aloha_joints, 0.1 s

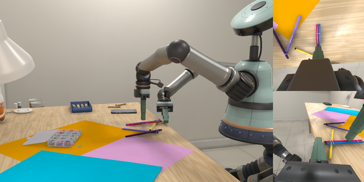R joints 99 -6 -131 65 -153 -54 65, 378 203 20, -45 82 -35, 88 47 -2, 0. L joints -49 141 40 95 121 -70 80, 467 265 37, 0 0 -100, 70 -71 0, 0. Torso joints 126. Camera -229 1531 417, 49 -85 -17, -87 -50 0
[-0.855, 2.453, 0.697, 1.651, 2.115, -1.215, 1.394, 0.00, 1.723, -0.103, -2.285, 1.140, -2.677, -0.940, 1.135, 0.00, 0.126]

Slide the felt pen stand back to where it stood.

[-0.858, 2.449, 0.707, 1.650, 2.110, -1.223, 1.335, 0.24, 1.723, -0.103, -2.285, 1.140, -2.677, -0.940, 1.135, 0.00, 0.126]
